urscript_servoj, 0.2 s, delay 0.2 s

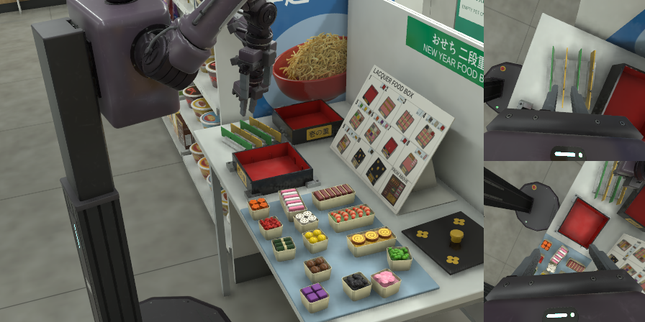R joints 142 25 -127 125 -47 34 -106, 366 -61 335, -6 10 -99, 90 43 0, 95. L joints 102 21 -132 92 -69 6 74, 478 213 130, -3 30 -95, 99 12 0, 24. Torso joints 784. Base. Camera -360 -1399 980, 39 78 -50, 88 -48 -6
servoj([2.4828, 0.4320, -2.2144, 2.1855, -0.8129, 0.5934, -1.8510]) # right
rq_move(35) # right
servoj([1.7832, 0.3702, -2.3082, 1.6017, -1.2001, 0.0980, 1.2939]) # left
rq_move(199) # left
set_torso([0.784])
set_base([0.000, 0.000, 0.0000])

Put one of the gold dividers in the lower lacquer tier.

servoj([2.4072, 0.5769, -2.2371, 2.2303, -0.8754, 0.4696, -1.6708]) # right
rq_move(44) # right
servoj([1.7823, 0.3700, -2.3086, 1.6010, -1.1993, 0.0971, 1.2939]) # left
set_base([0.000, 0.000, 0.0002])
